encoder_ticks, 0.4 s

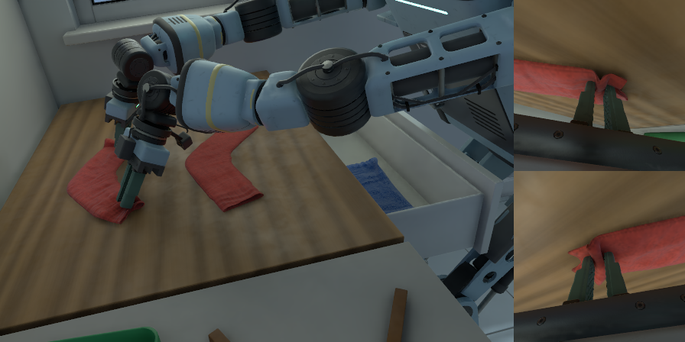R joints 111 14 -83 37 64 -69 46, 768 -247 817, 37 -14 -92, 34 94 0, 15. L joints 104 -11 -69 33 29 -74 69, 739 18 817, 53 21 -82, -38 93 0, 13. Torso joints 358. Base. Camera 580 693 1225, -11 -85 -51, -98 19 -10
3309,2212,1107,2465,2776,1266,2567,15,3233,1917,1259,2422,2383,1202,2828,13,358,0,0,2048

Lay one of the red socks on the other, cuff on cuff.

3307,2198,1107,2444,2775,1274,2562,6,3240,1888,1266,2360,2391,1228,2811,6,357,0,0,2048
